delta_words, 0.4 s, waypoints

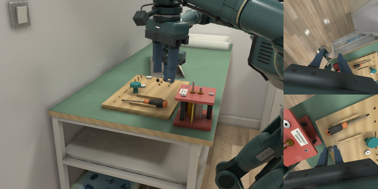R 118 376 1066, -1 100 1, -88 -1 47, 19. L 58 205 646, 0 100 1, -53 0 85, 46. Base. Camera 1310, 1 39 92, 100 -1 0

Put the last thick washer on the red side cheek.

R right 70 up 5 near 33 ccw 11 close 8 L right 0 B500500500
